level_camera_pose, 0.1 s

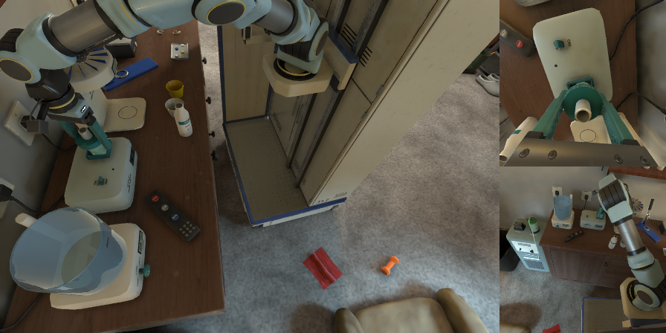R -380 513 387, 0 100 0, -99 0 15, 59. Camera 627, 4 84 54, 100 -5 0
R405628347500600500401500515059

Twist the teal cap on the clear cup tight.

R405633347500600500405500530049
